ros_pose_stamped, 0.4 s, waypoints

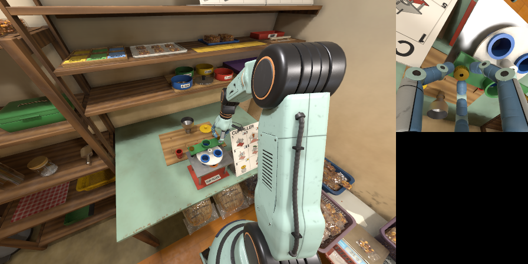R 458 -146 1038, 1 7 -100, -2 100 7, 29, tips 0 -23 146, 19 11 146, -20 11 146. Base. Head -24 44. Camera 43 176 1576, 65 -30 -70, -41 -91 0
pose: {position: {x: 0.4578, y: -0.1459, z: 1.0376}, orientation: {x: -0.011, y: 0.999, z: 0.036, w: 0.006}}
gripper: {position: 0.0295}
thumb: {thumb_x: 0.0000, thumb_y: -0.0227, thumb_z: 0.1458}
index: {index_x: 0.0193, index_y: 0.0113, index_z: 0.1462}
middle: {middle_x: -0.0204, middle_y: 0.0109, middle_z: 0.1464}
base: {forward: 0.0000, left: 0.0000, turn_left: 0.000}
head: {pan: -0.425, tilt: 0.769}

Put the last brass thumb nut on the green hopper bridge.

pose: {position: {x: 0.4598, y: -0.1441, z: 1.0355}, orientation: {x: -0.015, y: 1.000, z: 0.005, w: 0.000}}
gripper: {position: 0.0307}
thumb: {thumb_x: 0.0000, thumb_y: -0.0233, thumb_z: 0.1461}
index: {index_x: 0.0197, index_y: 0.0113, index_z: 0.1462}
middle: {middle_x: -0.0204, middle_y: 0.0119, middle_z: 0.1463}
head: {pan: -0.423, tilt: 0.769}
